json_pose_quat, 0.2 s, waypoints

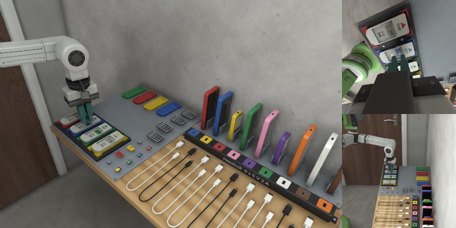R 676 243 47, 0 0 -100, 99 -15 0, 12. Base. Camera 364 -412 544, 61 54 -58, 67 -74 2
{"arm": {"position": [0.676, 0.243, 0.047], "rotation": [0.000, -0.759, -0.651, 0.001], "gripper": 0.012}, "base": [0.000, 0.000, 0.000]}

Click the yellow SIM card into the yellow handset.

{"arm": {"position": [0.679, 0.221, 0.050], "rotation": [0.000, -0.810, -0.586, 0.001], "gripper": 0.032}}
